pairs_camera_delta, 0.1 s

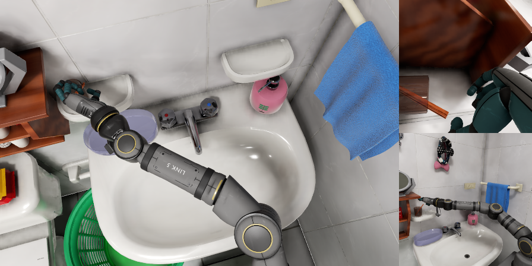R -288 -114 742, -27 -68 68, -81 -22 -54, 25, tips 13 13 90, 13 66 92, 5 36 62. Camera 966, -1 -37 -93

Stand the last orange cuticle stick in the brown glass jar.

position x=+28 y=+21 z=-35 rotation rx=-0.1 ry=+0.0 rz=-0.1 grip=+1 thumb thumb_x=+0 thumb_y=+0 thumb_z=+0 index index_x=+0 index_y=+0 index_z=+0 middle middle_x=+0 middle_y=+0 middle_z=+0
